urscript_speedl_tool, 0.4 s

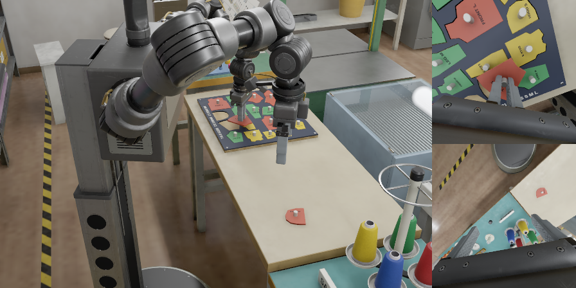R 145 599 940, 0 100 0, 23 0 97, 110. L 87 967 1720, 0 100 0, -42 0 -91, 12. Base. Camera 1033, -1 54 84, 100 1 0

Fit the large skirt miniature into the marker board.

speedl(in_tool([0.000, 0.000, 0.000, 0.00, 0.00, 0.00]), a=5) # right
rq_move(0) # right
speedl(in_tool([-0.081, -0.010, 0.014, 0.01, -0.01, 0.62]), a=5) # left
rq_move(254) # left
set_base([0.000, 0.000, 0.000])
